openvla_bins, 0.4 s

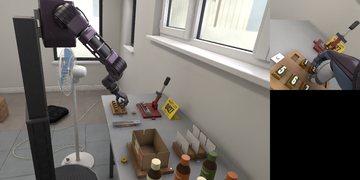R -92 101 1301, -6 93 37, 97 -4 25, 26, tips 13 20 104, 20 59 105, 5 58 105, -9 34 56, -18 33 50. Base. Camera 612, 6 -93 -37

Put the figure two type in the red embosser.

128 127 128 128 128 128 50 128 131 128 128 125 129 128 123 128 128 128 128 128 128 128 128 128 128
